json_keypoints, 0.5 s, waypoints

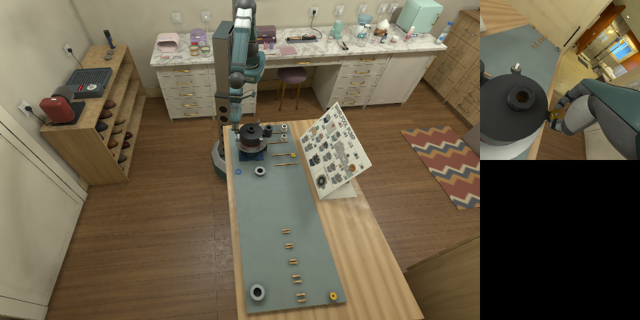R 110 -592 1075, 0 0 -100, 6 -100 0, 9, tips 12 30 124, 18 64 126, 7 44 72. Base. Camera 317 -1447 1921, -14 61 -78, 98 21 0
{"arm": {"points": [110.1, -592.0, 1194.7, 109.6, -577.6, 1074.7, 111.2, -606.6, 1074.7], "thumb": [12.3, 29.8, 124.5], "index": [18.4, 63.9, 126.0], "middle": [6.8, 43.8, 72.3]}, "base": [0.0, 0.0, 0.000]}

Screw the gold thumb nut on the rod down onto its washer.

{"arm": {"points": [109.8, -591.6, 1195.0, 109.1, -573.1, 1075.0, 111.2, -610.0, 1075.0], "thumb": [15.6, 24.1, 124.1], "index": [15.8, 69.1, 125.7], "middle": [6.8, 43.8, 71.4]}}
